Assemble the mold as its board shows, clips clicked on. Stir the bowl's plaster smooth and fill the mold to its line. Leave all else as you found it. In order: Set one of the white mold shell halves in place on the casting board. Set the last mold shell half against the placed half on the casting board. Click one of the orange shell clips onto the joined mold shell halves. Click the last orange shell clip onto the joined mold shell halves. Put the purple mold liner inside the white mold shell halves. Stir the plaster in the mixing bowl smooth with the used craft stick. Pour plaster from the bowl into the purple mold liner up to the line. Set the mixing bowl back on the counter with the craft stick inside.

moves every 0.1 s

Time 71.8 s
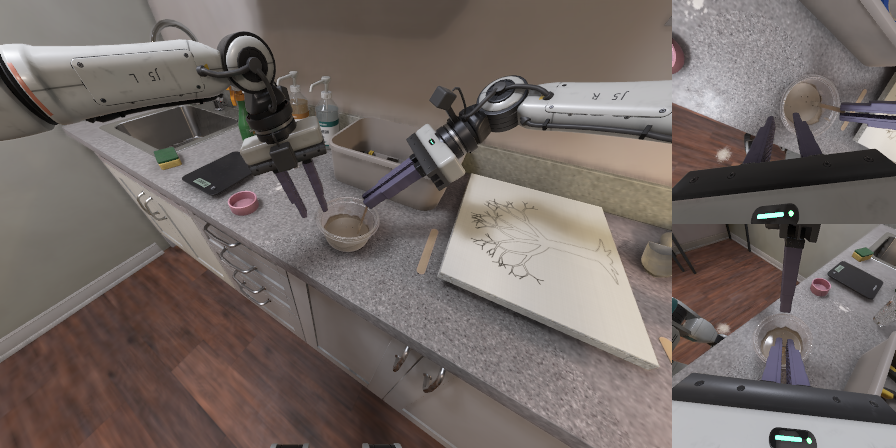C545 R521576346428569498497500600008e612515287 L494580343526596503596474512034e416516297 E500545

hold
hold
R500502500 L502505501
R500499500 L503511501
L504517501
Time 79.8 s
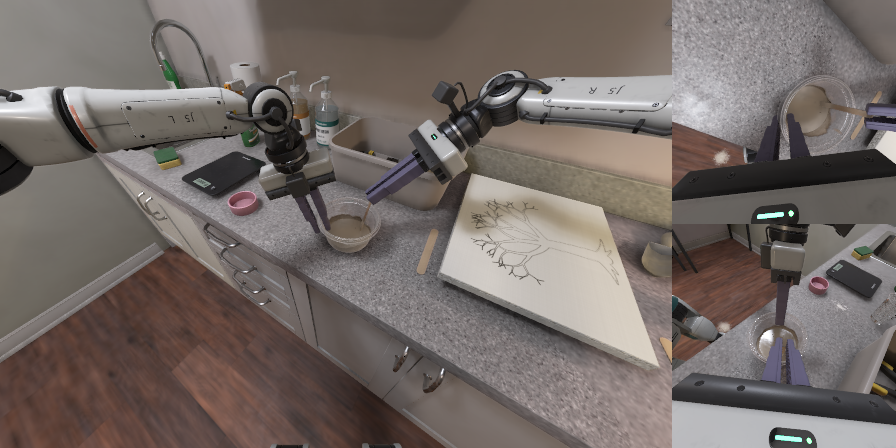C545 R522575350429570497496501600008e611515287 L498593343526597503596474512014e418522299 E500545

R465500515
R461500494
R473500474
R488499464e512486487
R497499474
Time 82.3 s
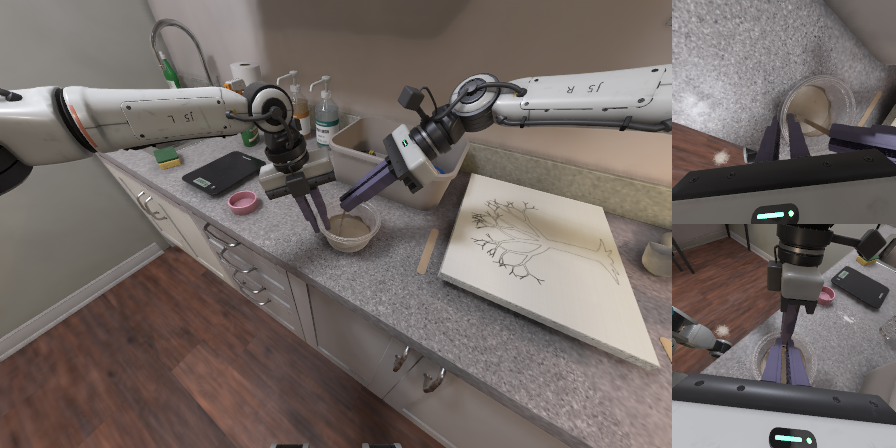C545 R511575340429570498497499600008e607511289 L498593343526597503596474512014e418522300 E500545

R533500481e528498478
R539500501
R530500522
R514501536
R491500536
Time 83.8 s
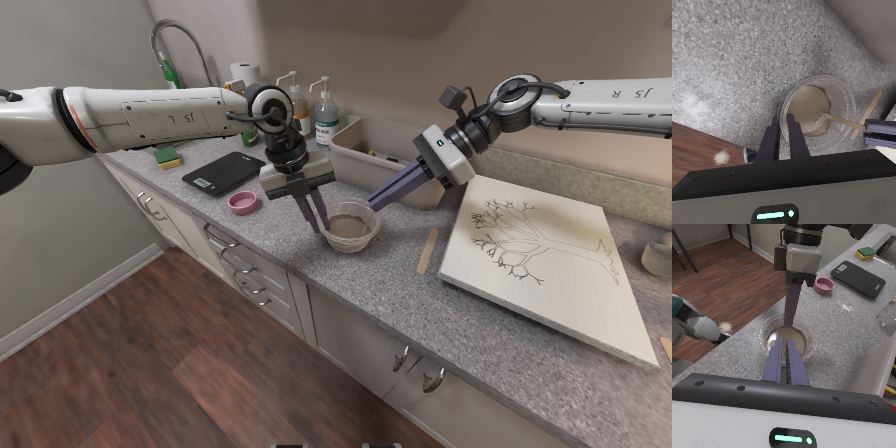C545 R524575344429570497496500600008e615514284 L498593343526597503596474512014e418522300 E500545

R487501537
R469500522
R461500503
R468499482
R482499466
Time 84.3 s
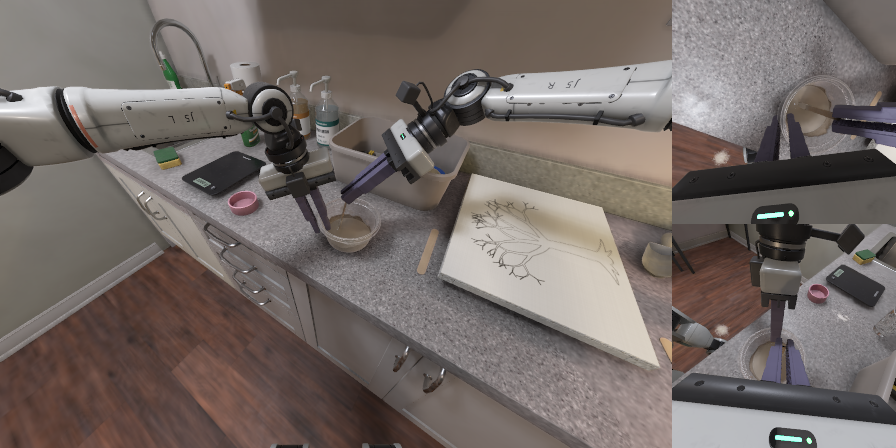C545 R509575347429571497496500600008e603513292 L498593343526597503596474512014e418522299 E500545

R505499463
R524500469
R536500489
R538500510
R525501529
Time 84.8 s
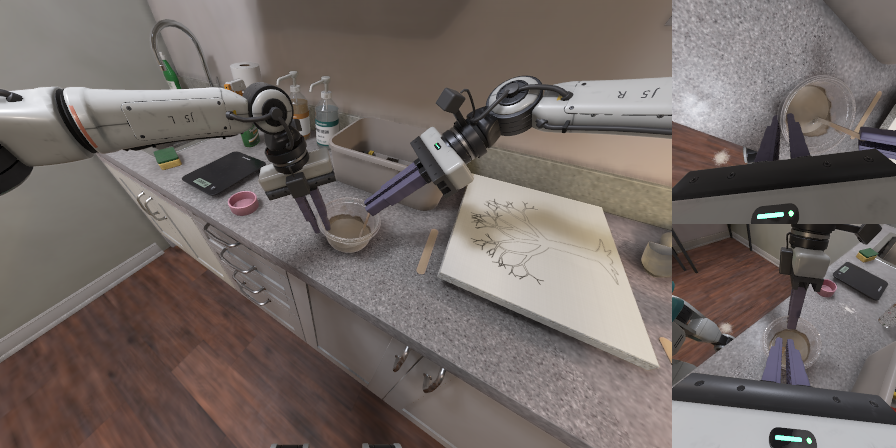C545 R523575341429570498496500600008e615512283 L498593343526597503596474512014e418522300 E500545

R505501538
R482500533
R466500520
R462500498
R468500478e495487498
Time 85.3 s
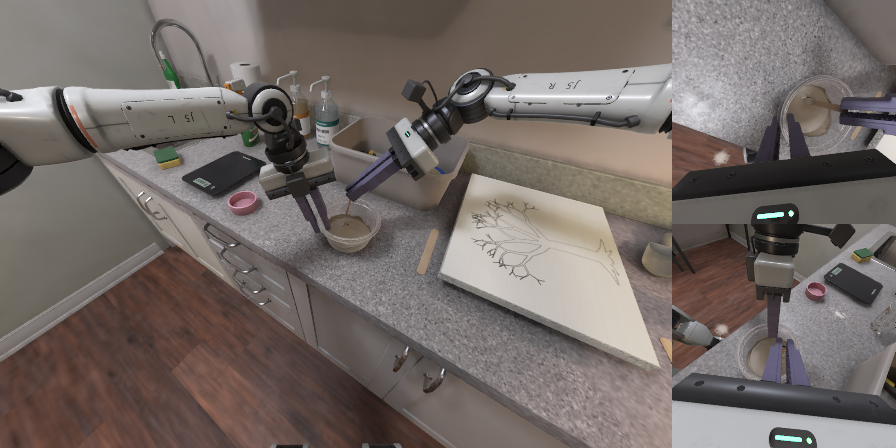C545 R511575349429570497496500600008e603514292 L498593343526597503596474512014e418522299 E500545

R488499465
R509499462
R528499474
R538500492
R534501515
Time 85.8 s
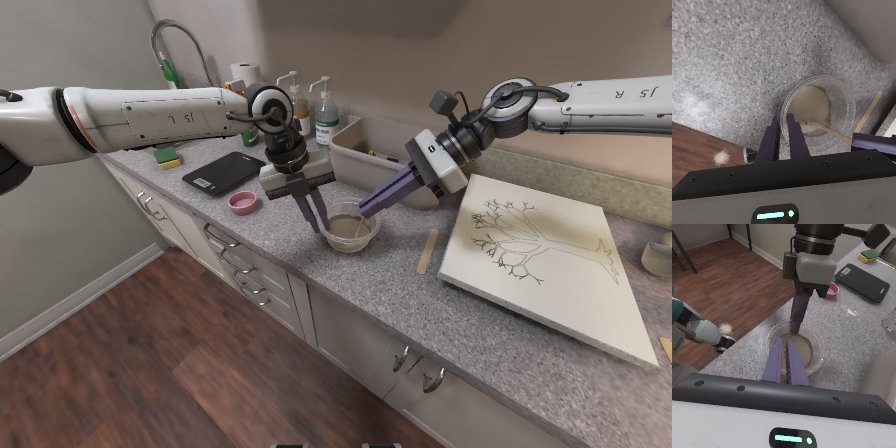C545 R521575338429570498497500600008e614511283 L498593343526597503596474512014e418522300 E500545

R522500532
R500500537
R479500533
R465500515
R461500494
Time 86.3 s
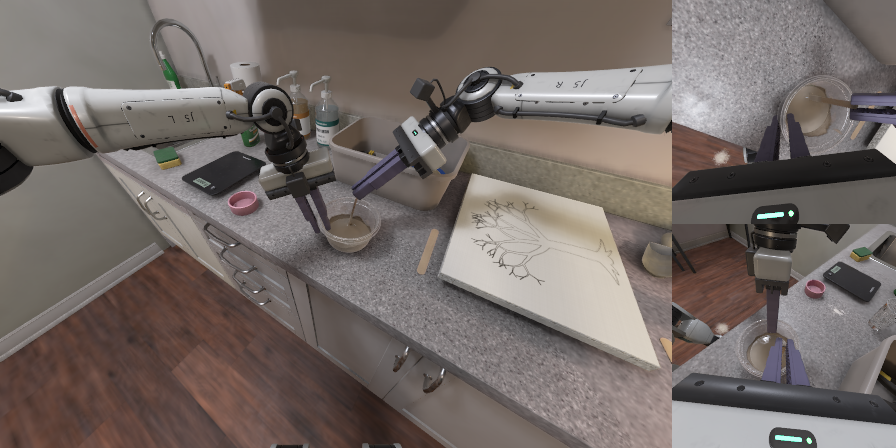C545 R514575351429570497496500600008e604514292 L498593343526597503596474512014e418522299 E500545

R472500474
R490499463
R514499465
R531500476e529497477
R538500497e521503484
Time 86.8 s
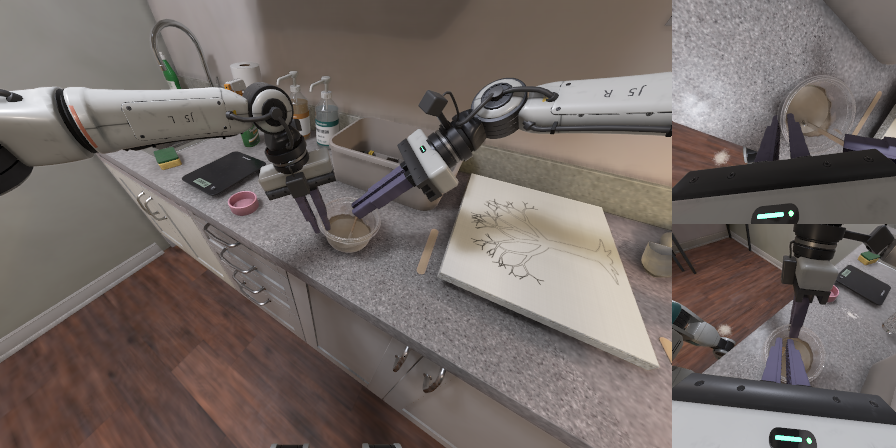C545 R517575337429570498497499600008e612510284 L498593343526597503596474512014e418522300 E500545

R534500518
R517501534
R499500538
R494500525
hold
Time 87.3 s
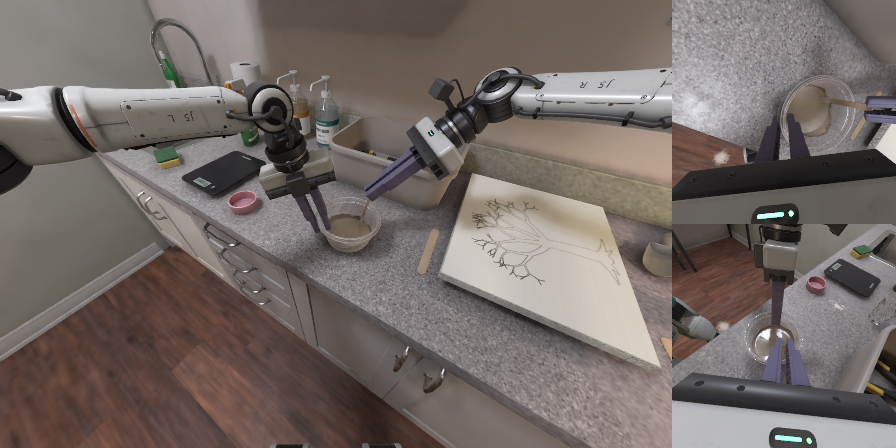C545 R523575351429570497496500600008e608514289 L498593343526597503596474512014e418522299 E500545

R500500501
R500500500
R496500500
R481500503
R466500503
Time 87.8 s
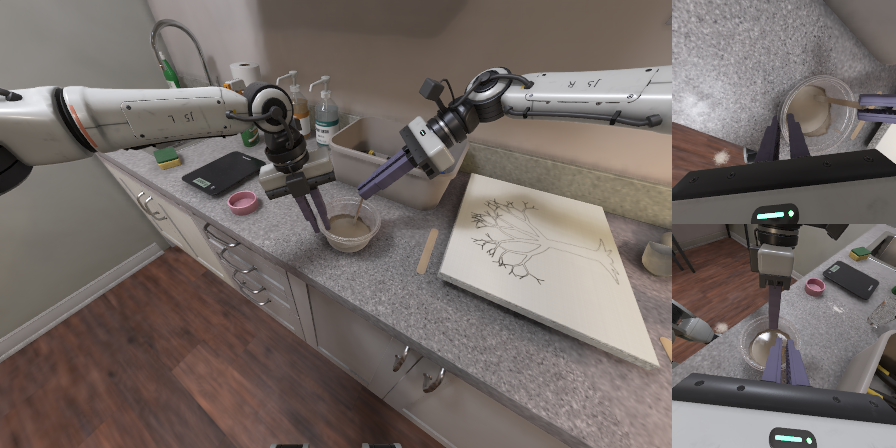C545 R517575352429570497496500600008e606514291 L498593343526597503596474512014e418522300 E500545

R464500489
R474500472
R497499463
R518500465
R533500481
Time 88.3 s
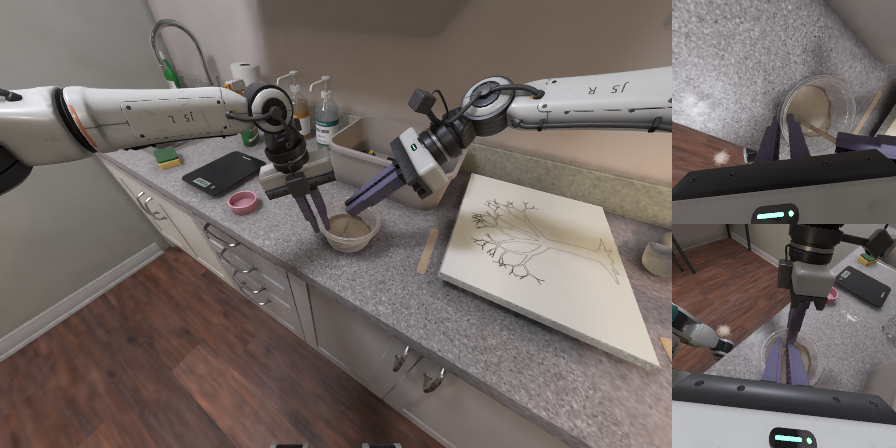C545 R514575337429570498497499600008e610510286 L498593343526597503596474512014e418522300 E500545

R539500500
R530500522e503506501
R514500536e485505515
R491501537
R472501528
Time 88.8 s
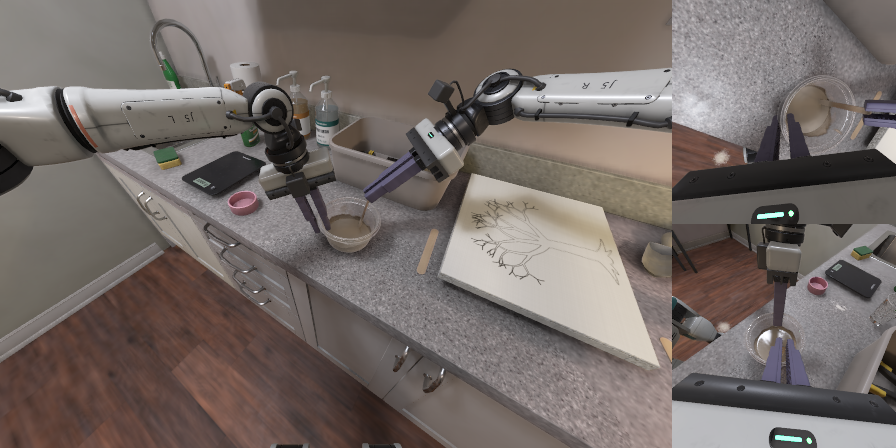C545 R521575351429570496496501600008e608513288 L498593343526597503596474512014e418522299 E500545

R463500507
R463499485
R479499468
R500500461
R522499469
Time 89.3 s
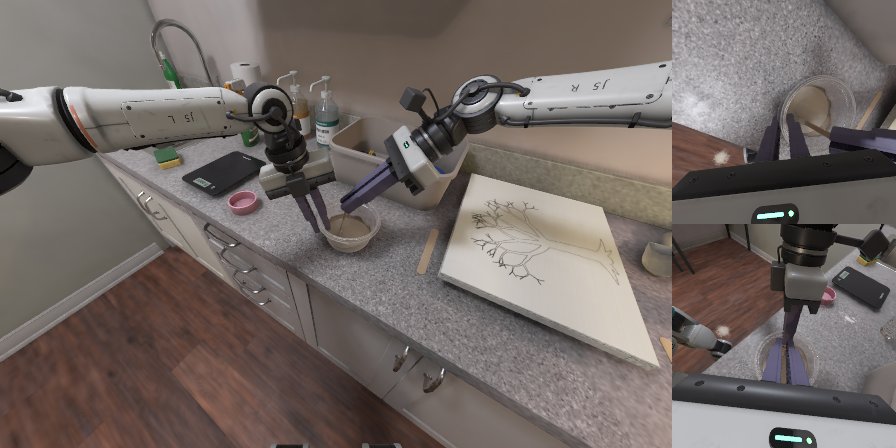C545 R511575339429570498497499600008e607509288 L498593343526597503596474512014e418522300 E500545

R536499484
R537500506
R529501525
R508501537
R487500537
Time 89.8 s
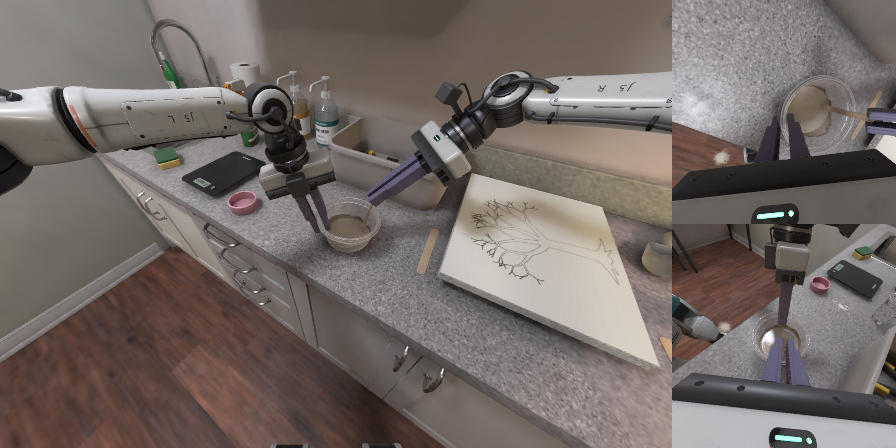C545 R523575348429570497496500600008e611513286 L498593343526597503596474512014e418522299 E500545

R469500522
R460500503
R467500481 L500499500
R482499466e508485489
R506499463
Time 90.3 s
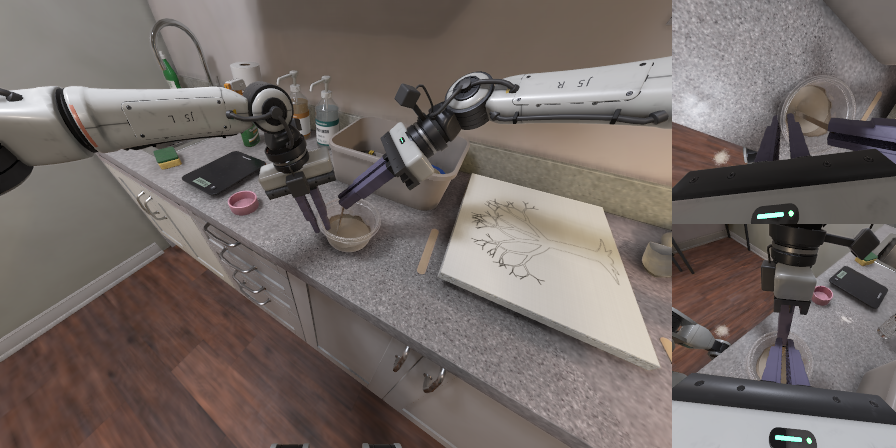C545 R509575342429570498496499600008e604510290 L498593343526597503596474512014e418522300 E500545

R525500469
R536500489
R537500510
R524500529
R506501538
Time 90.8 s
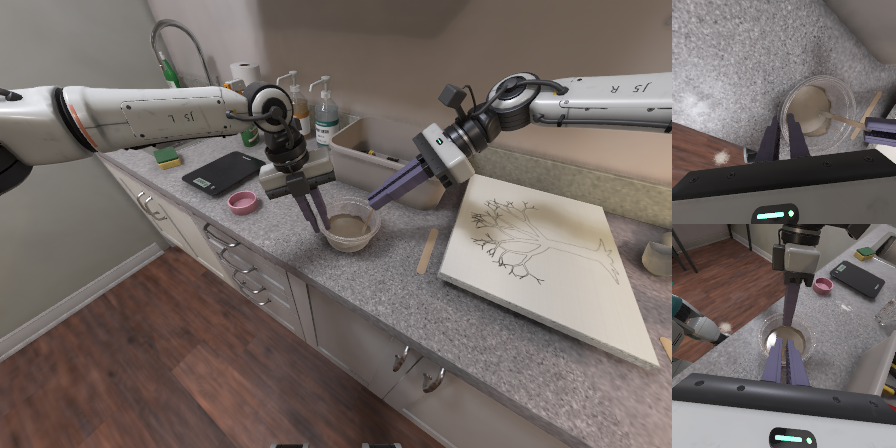C545 R524575345429570497496500600008e613512284 L498593343526597503596474512014e418522300 E500545

R483501533
R466500520
R462500498
R468499478
R488499465
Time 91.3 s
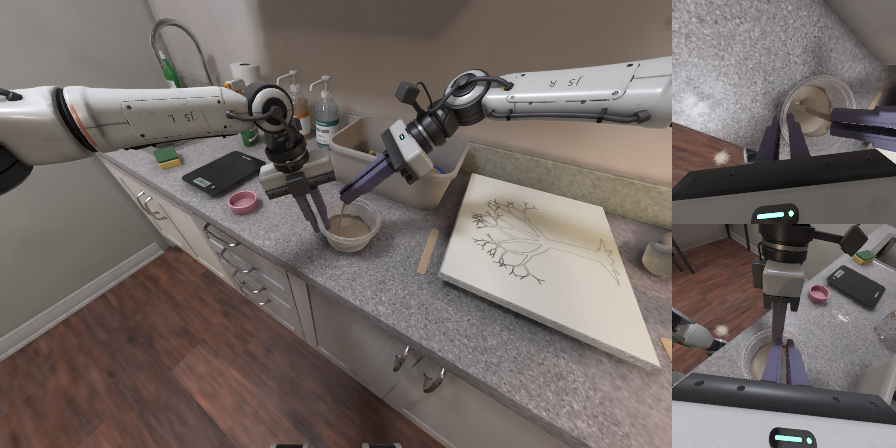C545 R509575346429571497496500600008e602511292 L498593343526597503596474512014e418522299 E500545

R509499462
R528499474e528495478
R538500492e524501482
R534501514
R522501532
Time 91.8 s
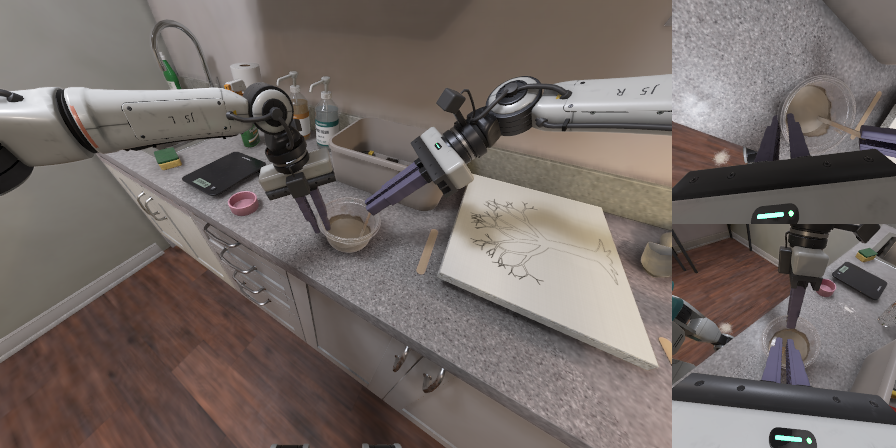C545 R523575342429570497496500600008e614511283 L498593343526597503596474512014e418522300 E500545

R500501537
R479500533
R465500515
R461500494
R472499474
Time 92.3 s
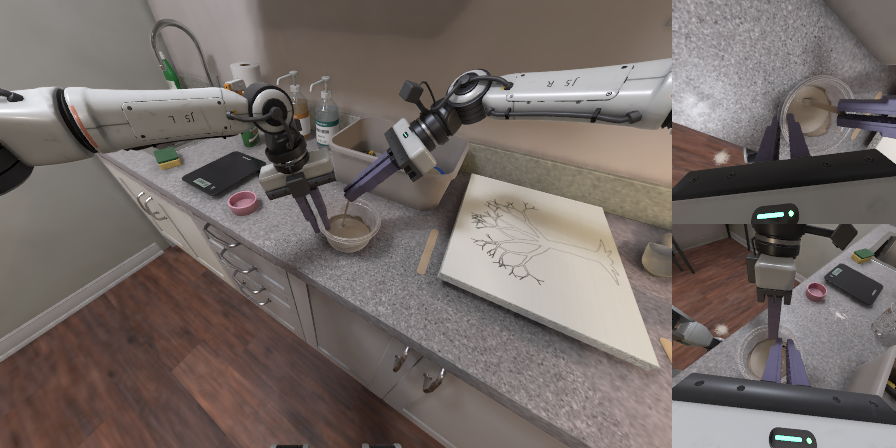C545 R510575349429571497496500600008e602512292 L498593343526597503596474512014e418522299 E500545

R490499463
R514499465
R532500475
R538500497
R534500518
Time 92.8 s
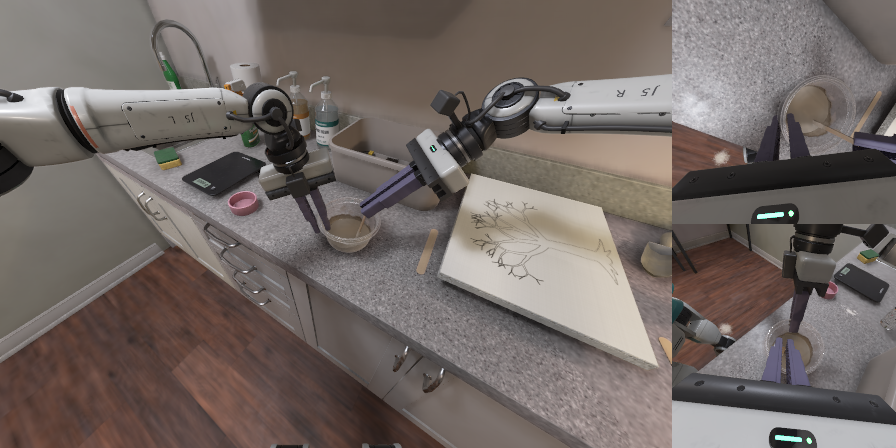C545 R519575338429570498497499600008e614510283 L498593343526597503596474512014e418522300 E500545

R516501534
R496501539e473505523
R475500529
R464500512
R470500489
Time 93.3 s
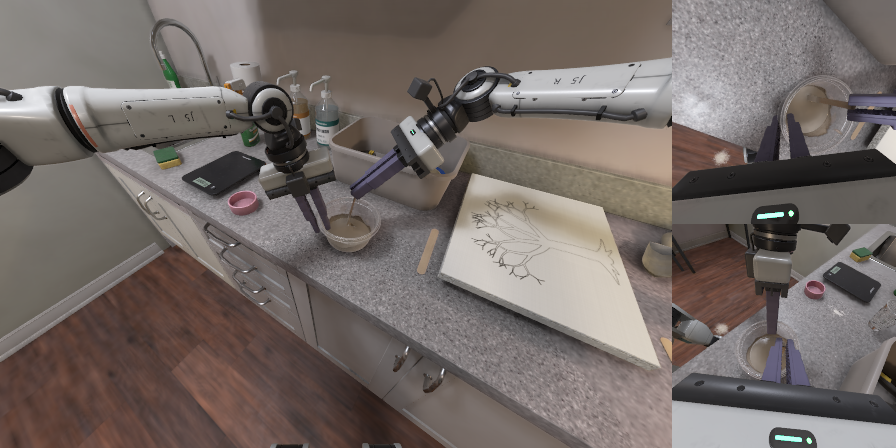C545 R513575351429570497496500600008e603512292 L498593343526597503596474512014e418522299 E500545

R484500472
R503499474
R514499483
R512500492
hold
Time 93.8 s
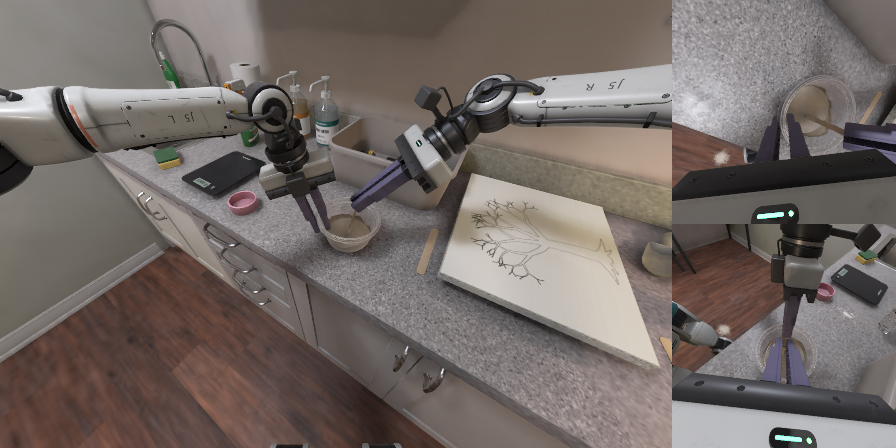C545 R515575342429570498496500600008e609509287 L498593343526597503596474512014e418522300 E500545

hold
R500500500
R501498500
R503491501
R505482502
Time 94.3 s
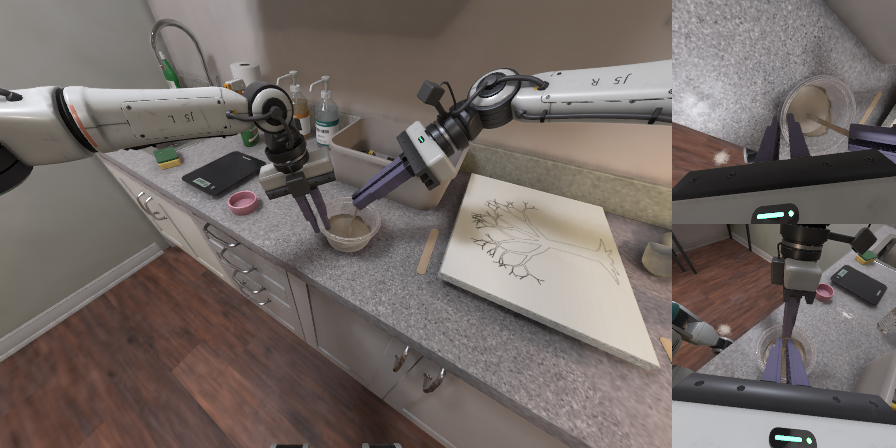C545 R516572342429570497496500600008e609509286 L498593343526597503596474512014e418522299 E500545

R508473503
R510468504
R511464505
R512464505500500499500
R518467507500500495500
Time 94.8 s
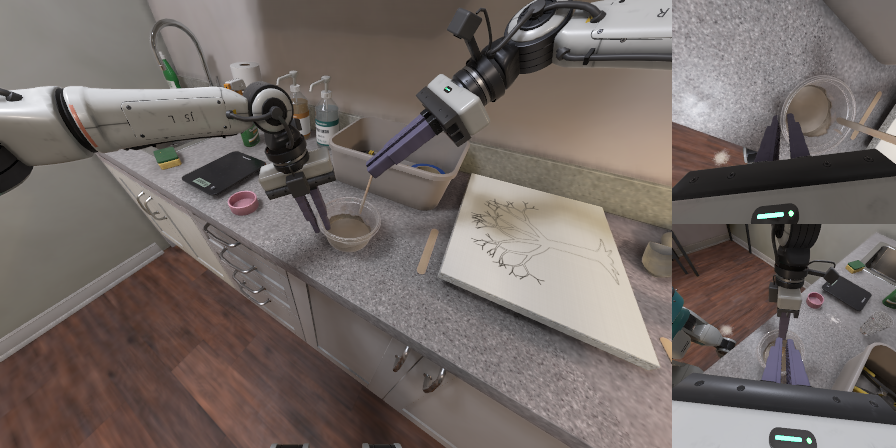C545 R522554345430571498496500600008e610503283 L498593343526597503596474512014e418522300 E500545

R524471510500500490500 L500498500
R532477513500500485500 L500492500
R537481515501500481500 L500484500
R535485514501500482500 L500476500
R527489511501500486500 L500470499
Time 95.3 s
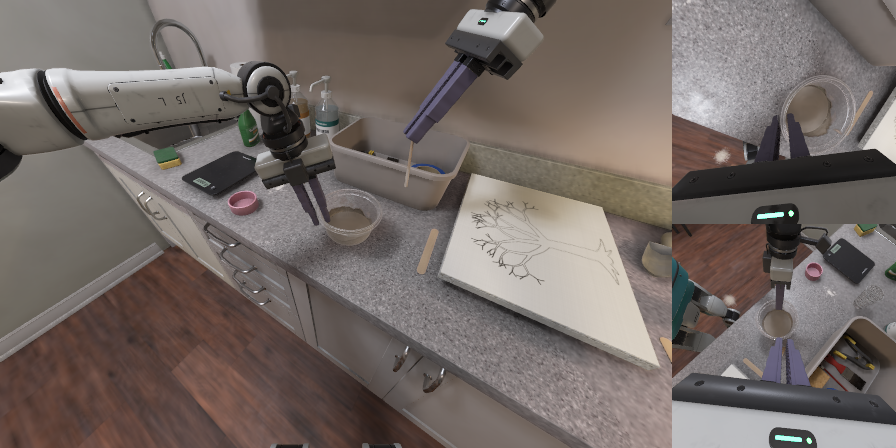C545 R540543352453588498496500600008e600494283 L498585343526597503596474512014e418520299 E500545

R515495506500500492500e490498505 L500468498
L500469496500500499500
R500501501500500499500 L501469491
L500470486e496482492
L500471482
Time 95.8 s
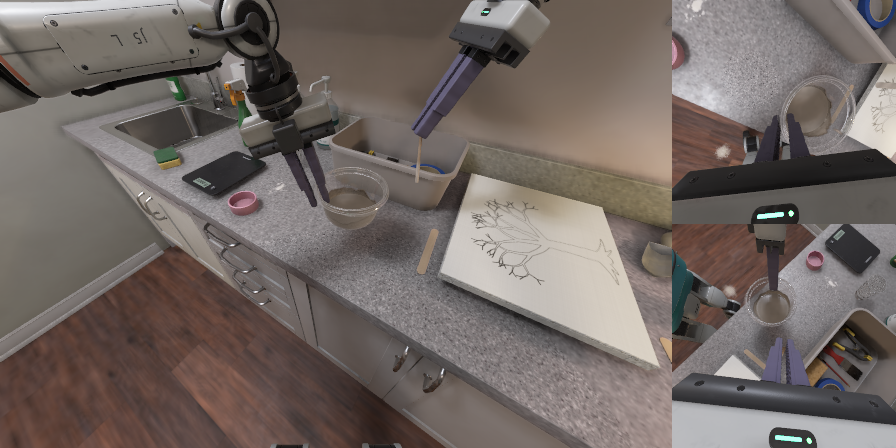C545 R542542353457590498496500600008e597494285 L498568338526596503596474512014e418511296 E500545

R500500499 L500472481500500500500
L500476484
L500482487
L500490493
hold
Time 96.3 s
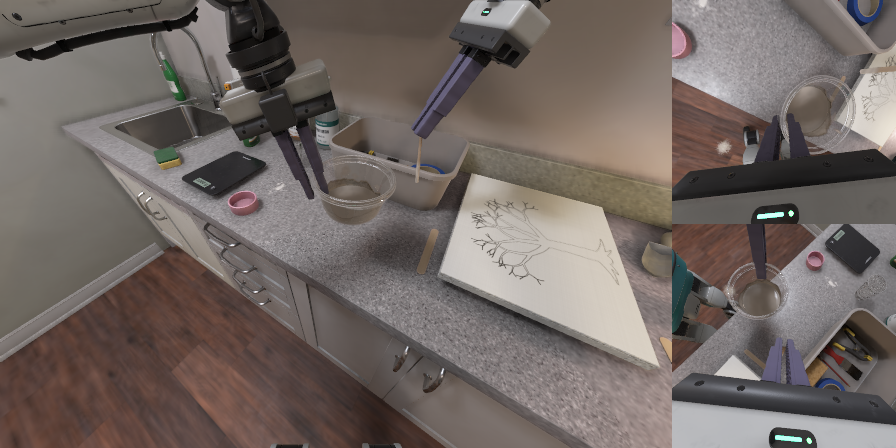C545 R542542353457590498496500600008e597494285 L498559332526597503596474512014e416505293 E500545

hold
hold
hold
B500500497
B499500492
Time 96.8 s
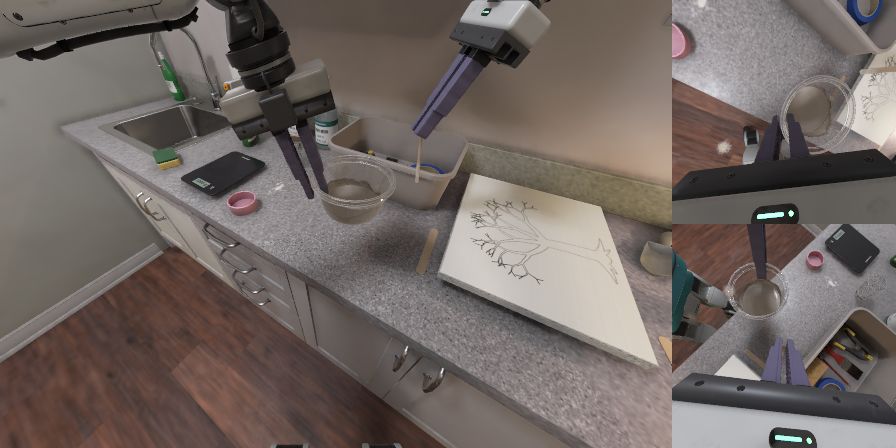C545 R542542353457590498496500600008e597494285 L498559332526597503596474512014e416506293 E500545

B498500486
B497500480
B496500475
R501500500 L501499500 B495500469
B495500463
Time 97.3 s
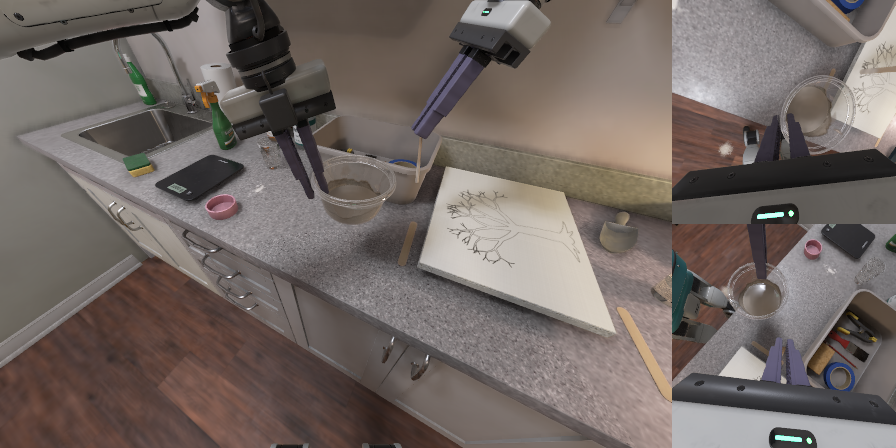C545 R542542353457590498496500600008e596494286 L498559332526597503596474512014e415506292 E500545

B494500458
B493501454
B492501449
R500499499 L500499499 B492500444
B492500440
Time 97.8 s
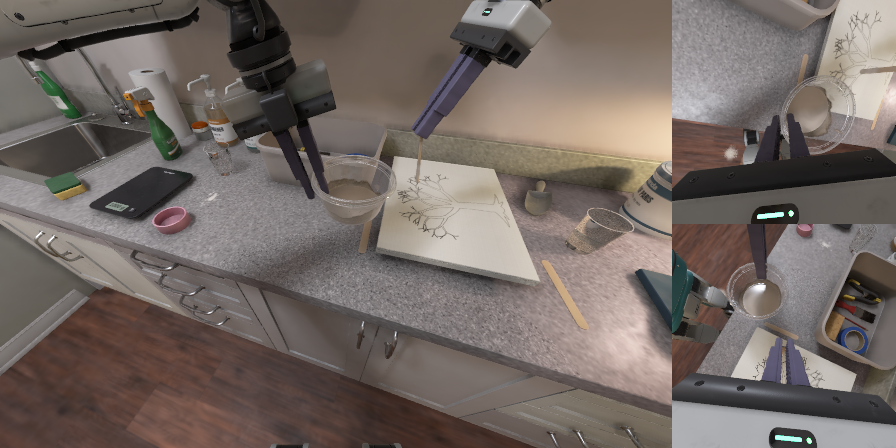C545 R542542353457590499496500600008e596494287 L498559332526597503596474512014e414505291 E500545

B491501436
L501499500 B490501432
R500500499 B489501429
B489500426
B489500423
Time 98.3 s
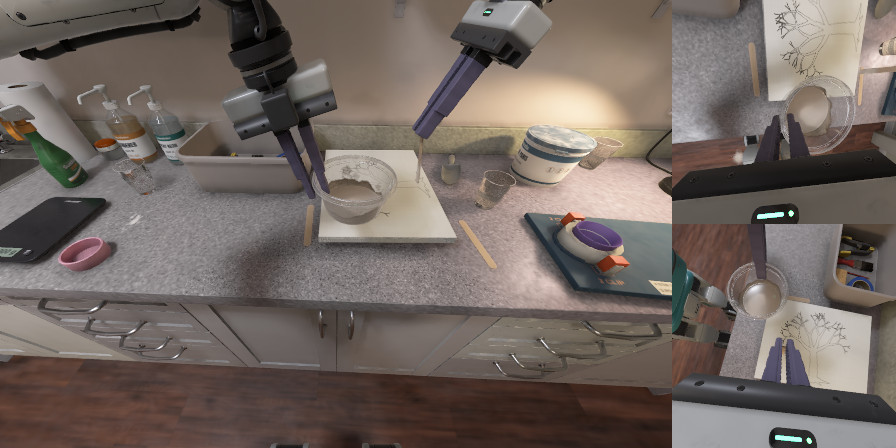C545 R543542353457590499496500600008e595494288 L498559332526597503596474512014e414505291 E500545

B489501421
B488501419
B488501417
B488501416
B488501416
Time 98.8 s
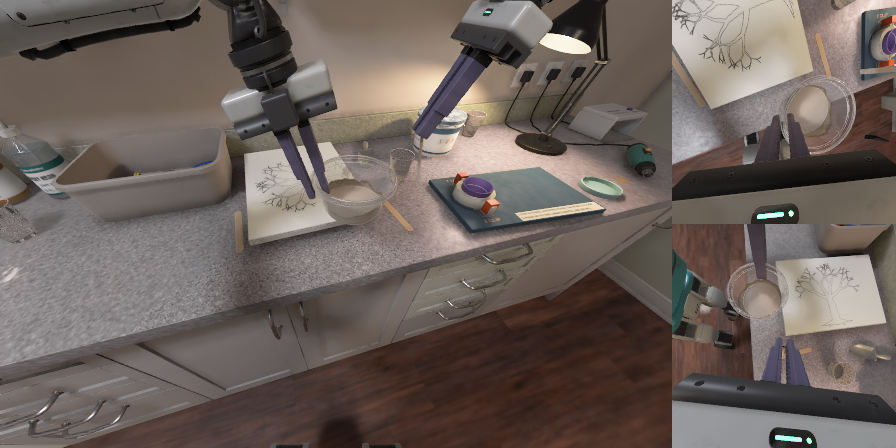C545 R543542353457590499496500600008e595494288 L498559332526597503596474512014e414505291 E500545

B488501416
B488501415
B488501416
B488501417
B488501418
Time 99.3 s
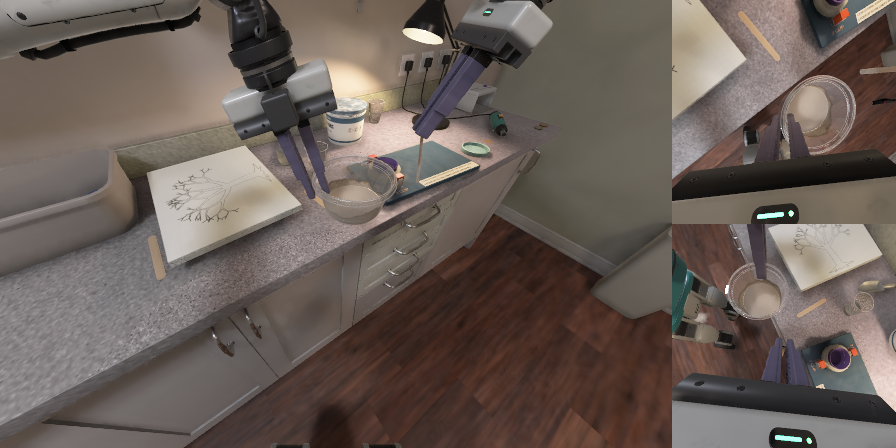C545 R543542353457590498496500600008e595494288 L498559332526597503596474512014e414505291 E500545

B488501420
B488501422
B489501424
B490500427
B490500430
